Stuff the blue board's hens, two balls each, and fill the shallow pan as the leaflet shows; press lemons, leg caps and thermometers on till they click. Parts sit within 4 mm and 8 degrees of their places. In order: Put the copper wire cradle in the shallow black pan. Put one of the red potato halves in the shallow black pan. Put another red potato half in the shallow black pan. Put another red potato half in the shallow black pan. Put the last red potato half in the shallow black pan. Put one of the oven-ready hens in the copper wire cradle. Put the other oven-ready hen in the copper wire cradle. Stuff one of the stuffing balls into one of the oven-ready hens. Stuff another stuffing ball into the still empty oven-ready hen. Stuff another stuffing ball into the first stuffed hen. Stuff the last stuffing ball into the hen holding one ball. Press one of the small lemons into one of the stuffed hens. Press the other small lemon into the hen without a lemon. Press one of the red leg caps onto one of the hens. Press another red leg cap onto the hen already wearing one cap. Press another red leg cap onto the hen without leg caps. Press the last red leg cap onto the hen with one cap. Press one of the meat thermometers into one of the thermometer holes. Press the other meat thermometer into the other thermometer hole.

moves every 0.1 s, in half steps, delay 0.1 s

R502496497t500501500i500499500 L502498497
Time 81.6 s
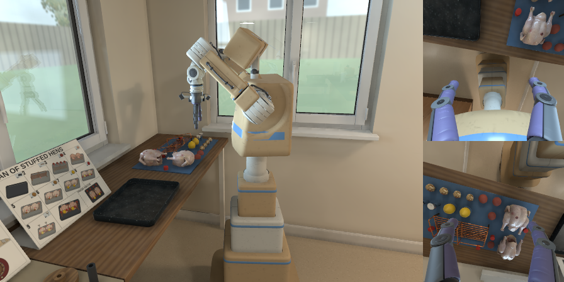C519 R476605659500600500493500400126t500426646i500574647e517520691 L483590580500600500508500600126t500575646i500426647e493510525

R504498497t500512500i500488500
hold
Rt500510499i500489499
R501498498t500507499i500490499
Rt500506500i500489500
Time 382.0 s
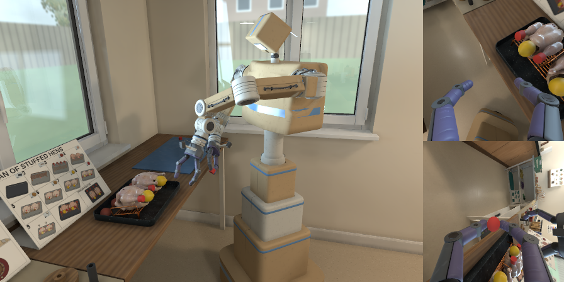C519 R499635542492556418466421449018t500482646i500517646e513607655 L470630511461584462429499571076t500547646i500454646e533543509

hold
Ri500491497
hold
hold
B500501498
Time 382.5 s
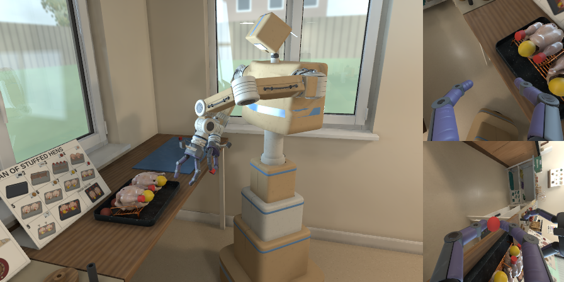C519 R499636542492556418466421449018t500482646i500517646e513607655 L470630511461584462429499571076t500547646i500454646e533543509

B502506492
B504513482
B505519473
B507525464
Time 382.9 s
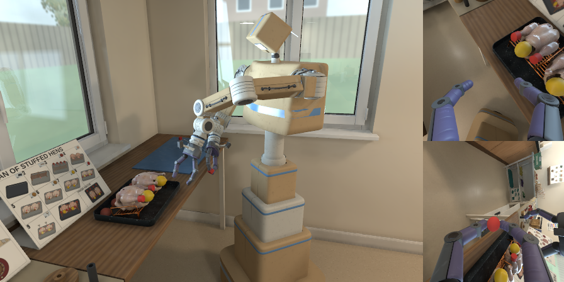C519 R496636541488556418463421451018t500482646i500517646e517607653 L466630512459584464433499574076t500547646i500454646e529543506

B510531456
B512536448
B513541440
B515546434
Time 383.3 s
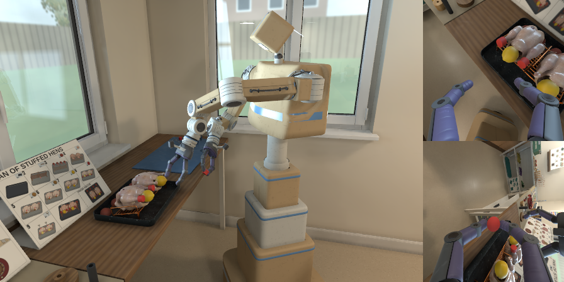C519 R490636539477556420457421457018t500482646i500517646e524607649 L456630514454584469443499582076t500547646i500454646e520543501

B516549430
B517551426
B519554422
B519556420
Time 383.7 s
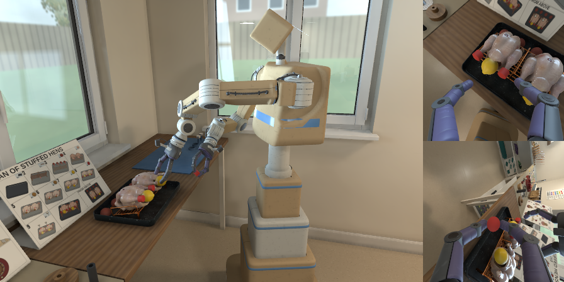C519 R479635537458556428448421468018t500482646i500517646e539607633 L439630520448584482465499594076t500547646i500454646e496543493

B519557419
B519555421
B519554423
B518552425
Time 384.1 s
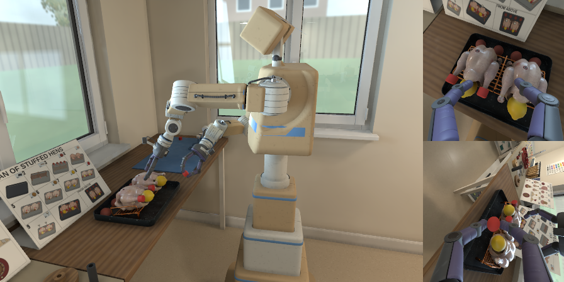C519 R467636537442556441442421482018t500482646i500517646e549607617 L425630530445584495489499599076t500547646i500454646e473543490

B517550427
B515545434
B515544438
B512538447
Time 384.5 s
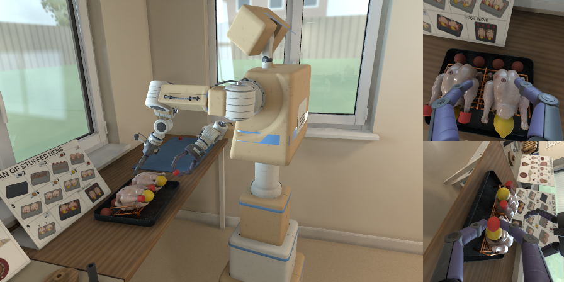C519 R457636540431556454439421494018t500482646i500517646e554607601 L415630543445584506510499600076t500547646i500454646e454543493

B510533453
B508526462
B506521471
B505515479
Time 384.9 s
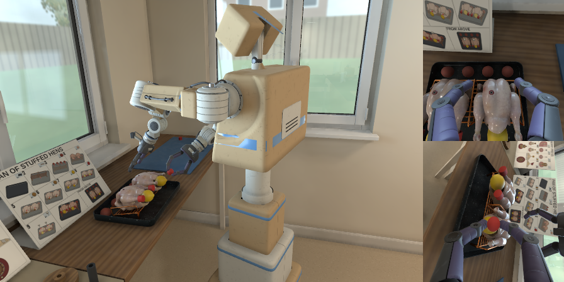C519 R452636542426556463439421502018t500482646i500517646e556607591 L410630550447584513522499598076t500547646i500454646e443543496

B503508488
hold
hold
hold
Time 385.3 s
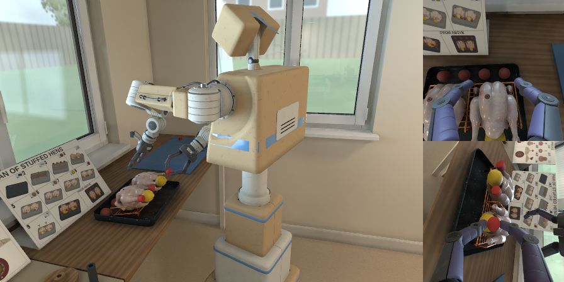C519 R451636543425556464439421503018t500482646i500517646e556607589 L409630552447584514524499597076t500547646i500454646e440543497

hold
hold
L506518494
L513538489500502500500i500502501
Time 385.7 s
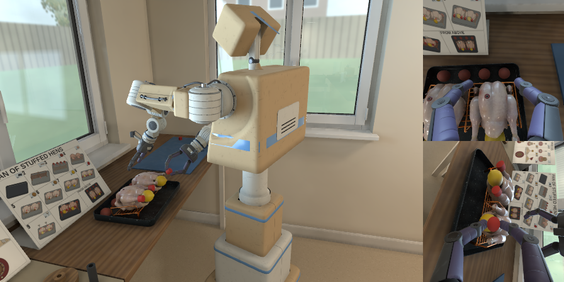C519 R451636543425556464439421503018t500482646i500517646e556607589 L410632552447584514524499597076t500547646i500454646e441544497

L518550487t500496500i500507500
L520556488500502500500i500503500
L518550489t500493499i500510499
L513532493t500499500i500499500
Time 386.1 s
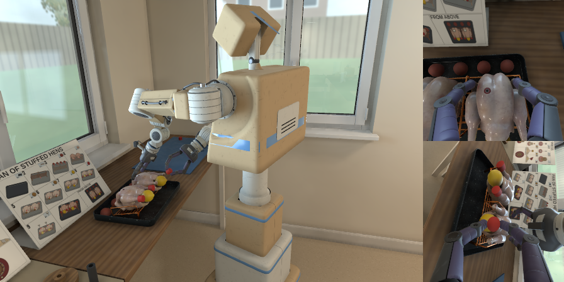C519 R451636543425556464439421503018t500482646i500517646e556607589 L413644550447584514525499597067t500543646i500459646e442552498

L509516496t500501500
hold
Lt500487499i500519498
Lt500474495i500536491
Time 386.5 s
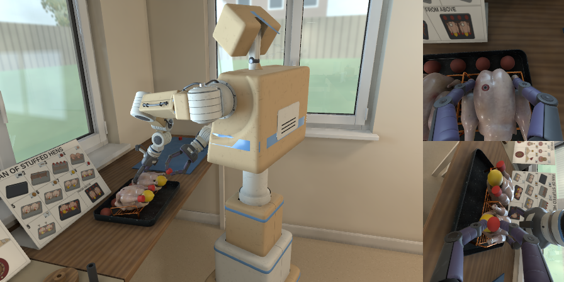C519 R451636543425556464439421503018t500482646i500517646e556607589 L414646550447583515525499597067t500543646i500460646e442553498

Lt500464490i500549482
Li500547482
Lt500464490i500547482
hold
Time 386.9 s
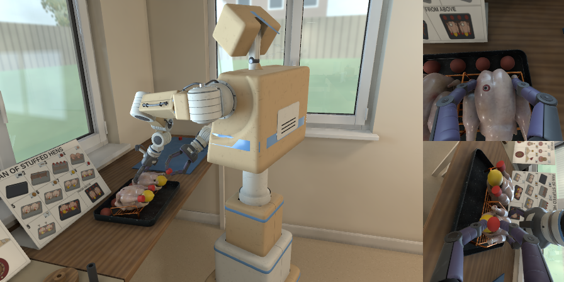C519 R451636543425556464439421503018t500482646i500517646e556607589 L414646550447583515525499597061t500541645i500463646e442553498

Lt500466491
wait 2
R490506481
R479514463
R472520452i500490496
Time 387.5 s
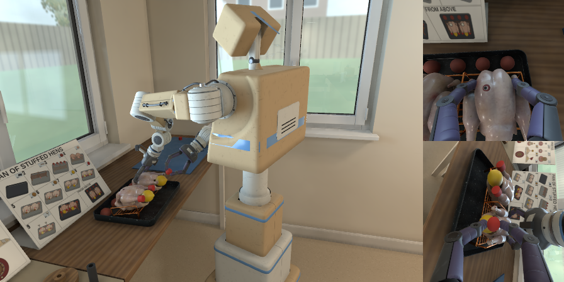C519 R450636542425556464439421503018t500482646i500517646e555607588 L414645550447583515525499597060t500540645i500463646e442553498

R468522455t500508497i500488495
R468520471t500510497i500486494
R474516490t500512496i500483493
R481508501t500513495i500481492
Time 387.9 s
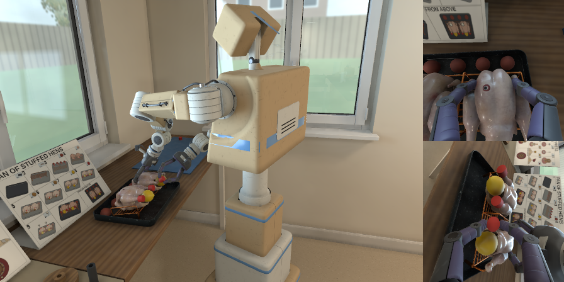C519 R442642533426556464439421503017t500482646i500516646e547607580 L414645550447583515525499597060t500541646i500464646e442553498

R489502503t500512495i500483493
R495502502t500507497i500490496
R498504499502500505500t500506498i500491497
R503506499502500513500t500507498i500489497
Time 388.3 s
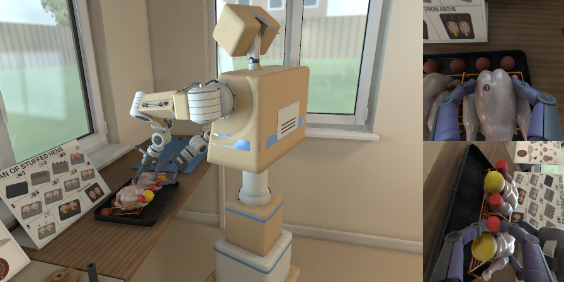C519 R440643534425556464439421503020t500481646i500518646e546606579 L414645550447583515525499597061t500541646i500463646e442553498

R503508499504500521500i500488496
R503508499506500526500t500510496i500484494
R503510499507500533500t500511496i500481493
R501510498507500536500t500513495i500479491
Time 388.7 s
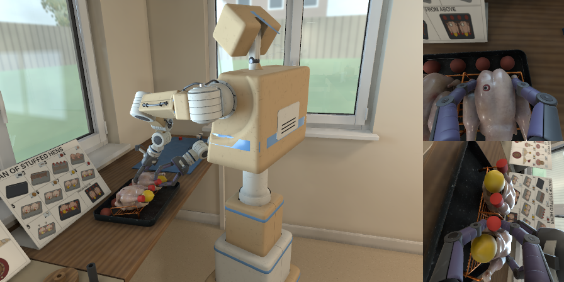C519 R439644534417543465454411500020t500482646i500519647e551609578 L414645550447583515525499597061t500541646i500463646e442553498

R500508500508502534500t500514495i500476490
R497504501506502526500t500516493i500474488
R496502500504500518500t500517493i500473487
R494500499
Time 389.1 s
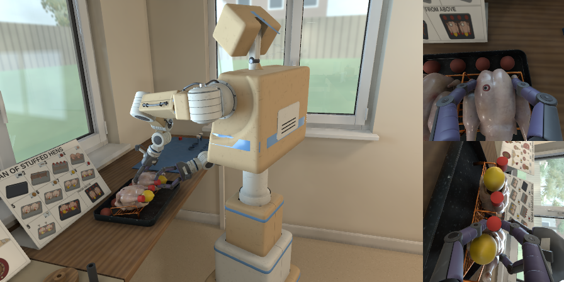C519 R438646534409525468474403496020t500482646i500518646e553610575 L414645550447583515525499597061t500541646i500463646e442553498

R494500499501500503500t500511496i500480492
R493500501t500513495i500479491 L505502496
R492500502t500515494i500476490
R489500503t500516493i500473488 L507502495498498499500
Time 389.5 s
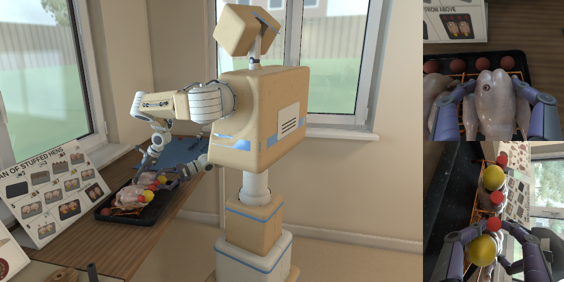C519 R437646534408523467477403496020t500482646i500519646e552610575 L414645550447583515526499597061t500541646i500463646e442553498

R488500505 L510500494497496501500
R487500507
R487502507 L512500495498496499500
R487502507
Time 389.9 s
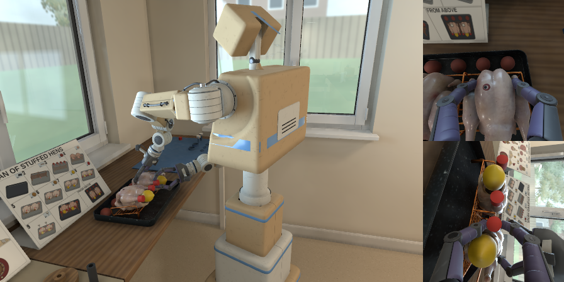C519 R437646534409523467477403496019t500483645i500519646e551610574 L414645550446583514525499597061t500541646i500464647e443553498

R490500506
R495498504 L509502496
R499498502 L507502495499500497500
R502498501 L505502496499502497500
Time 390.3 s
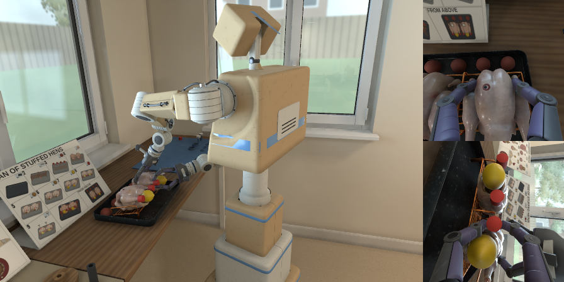C519 R436646534408523467477403496019t500482645i500518646e551610574 L414645550446583515525499597060t500541646i500463647e442553498

R504498500 L502502497
L503502495498500499500
hold
Rt500515495i500476490
Rt500516494i500474489
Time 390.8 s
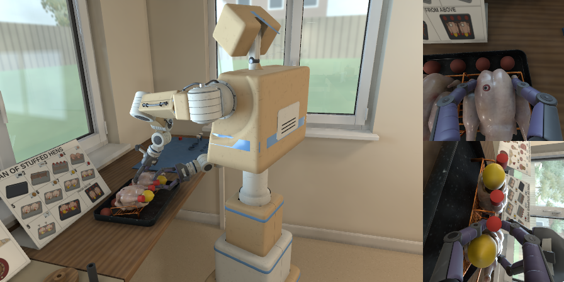C519 R437646534408523467477403496021t500482646i500519646e551610574 L414645550447583515526499597060t500541645i500464646e442553498

Rt500514495i500477491
Rt500510496i500482493
Rt500508497i500486495
Rt500506498i500488496
Rt500504499i500490497
R503498499t500503499i500492498
R505498498t500503499i500493498
R508496498t500502499
R508496498i500494498
R514496496
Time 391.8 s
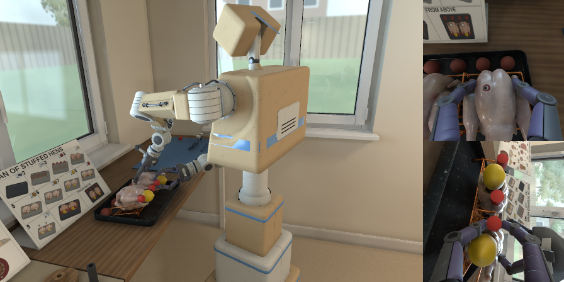C519 R437646534408523468477403496022t500481646i500520647e552610575 L414645550447583515525499597060t500540645i500464646e442553498

R516494495
Rt500502500i500495499
R506496497
hold
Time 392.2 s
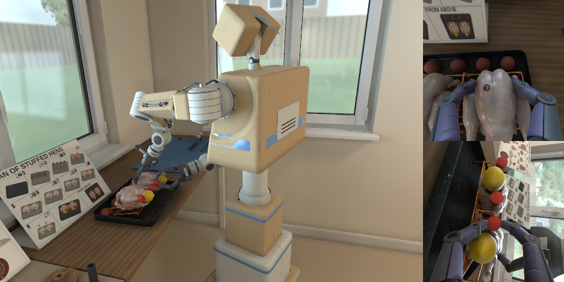C519 R439645534408524468477403495023t500481646i500520647e554611575 L414645550447583515525499597060t500540645i500464646e442553498

hold
R512496495
R519494495
R522492494
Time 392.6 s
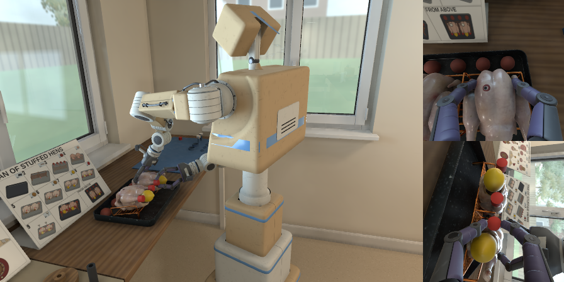C519 R441645533408524468477403496023t500481646i500520647e556611575 L414645550447583515525499597060t500540646i500464646e442553498

R522492494
R524492495t500502499 L502502497500504500500
R524492493 L503502495501508498500
R516494495t500499500i500502500 L503502495501510498500
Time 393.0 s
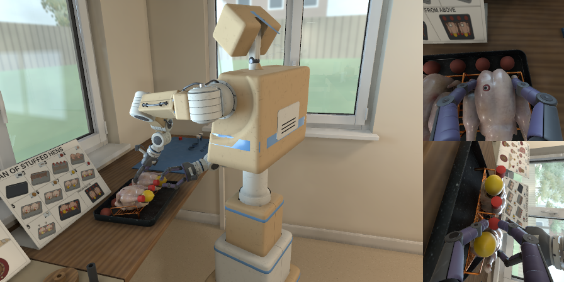C519 R446644532408524468477403495015t500484645i500515646e561613576 L414645550447583517528498596060t500541646i500464646e441552497

Rt500493501i500507501 L505502496500508500500
Rt500490501i500510501
Ri500509500
L503502495498502499500
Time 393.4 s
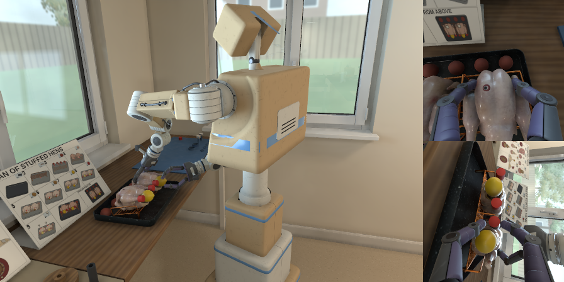C519 R447644532408523468477403496032t500475646i500524647e561613576 L414645550447583519531498595060t500540646i500464646e440552496

hold
R502496501498500499500i500501500 Lt500474494i500536488
R505488507497500489500e497494521 Lt500491499i500513498
R511480518495500476500 L503500495t500501500i500499500
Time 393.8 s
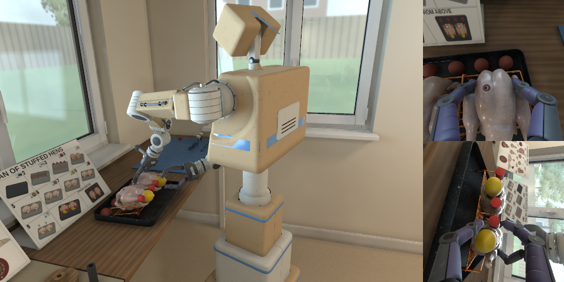C519 R447643533409526467474404497036t500474646i500526646e561612578 L414645549448583519531498595061t500541645i500463646e440552495

R518472533490504465500 L500486496t500503500i500497500
R527466554486510460500t500499499i500501500 L496468500t500501500i500499500
R542476576479524472500 L490446501500496500500t500502500i500497500
R554488596474538490500t500499500 L485434503500494500500t500503500i500492500
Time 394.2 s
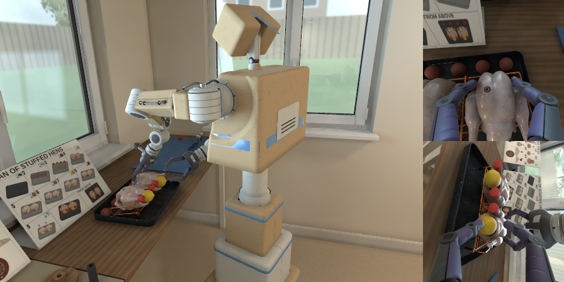C519 R453638545415544471451413511037t500473646i500527646e566611587 L412640550448583519530498595066t500544646i500461647e439548495

R559498604470548500500 L486440501499494502500i500493500
R558500606471550502500i500501500e585504499 L488456500
R557502603473550503500e575500496 L496476500498498499500
R556502605470552504500e570498489 L498490499500498500500
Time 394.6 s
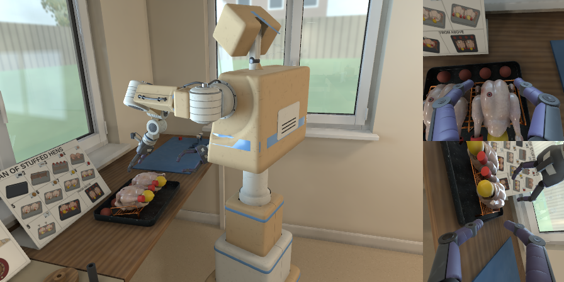C519 R465638568409540494461420545038t500472646i500527646e585611588 L410630550447583516528499596075t500546646i500455647e438542494

R556500605470554504500e562496484
R558500606473554503500
R557500603473552503500
R556500605471552502500 L499498497
